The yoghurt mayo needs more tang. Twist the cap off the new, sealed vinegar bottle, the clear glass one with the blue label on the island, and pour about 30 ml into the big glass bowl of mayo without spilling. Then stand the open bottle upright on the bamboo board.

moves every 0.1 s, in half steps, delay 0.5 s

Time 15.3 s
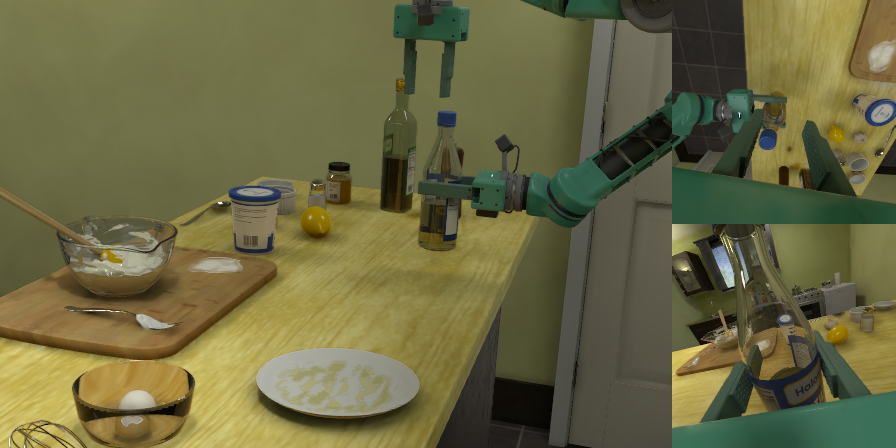C514 R538581642403499525525500597064e670527658 L540544630500600499413501549051e612498571

L498500501
hold
hold
B505502501
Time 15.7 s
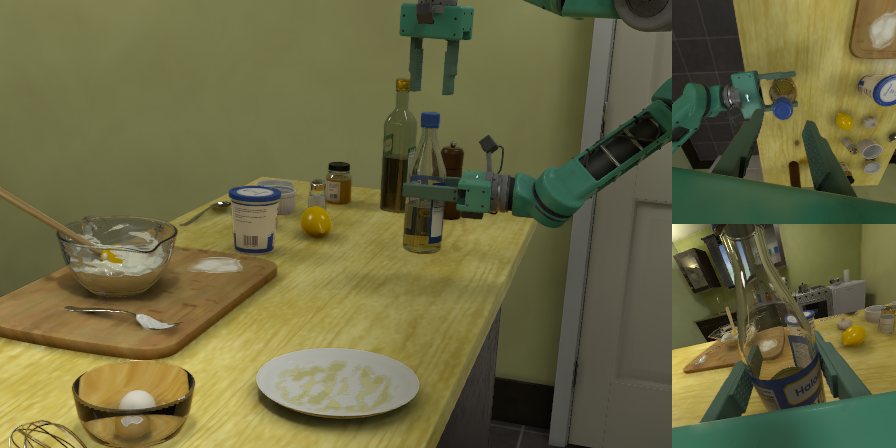C514 R533581638402500522522500598064e665526655 L542544636500600500418500557051e611498574

B515507502
B526512504
B536517506
B544521508
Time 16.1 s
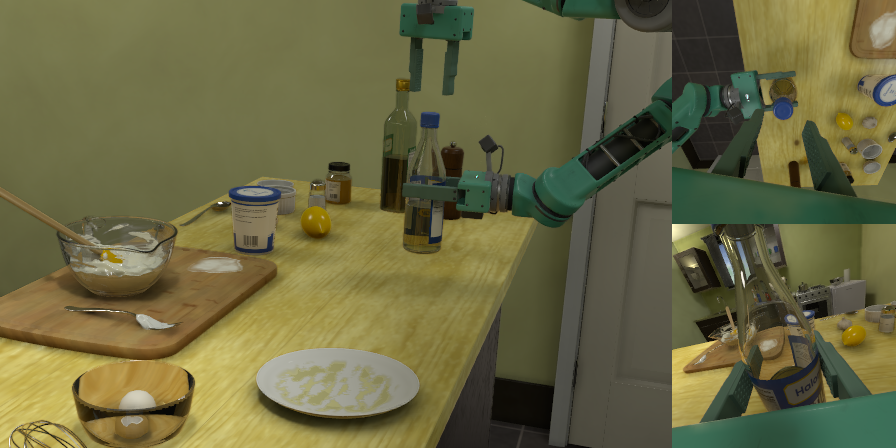C514 R532581638402500522522500598064e665526655 L542544636500600500418500557051e611498574

B551525509
B556527510
B560529510
B561529510
